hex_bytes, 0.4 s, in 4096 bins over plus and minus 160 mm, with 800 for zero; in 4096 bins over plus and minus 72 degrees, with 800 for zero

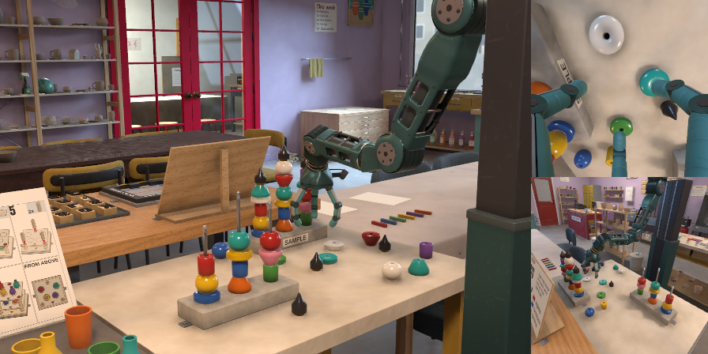R 133 444 1686, -3 100 1, -3 1 -100, 89, tips 0 -53 152, 45 26 152, -46 27 152. Base. Camera 549, 0 19 98, 100 1 0

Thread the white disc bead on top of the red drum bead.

A815769EA7E682B8A2660800800800800800800800800800800800800
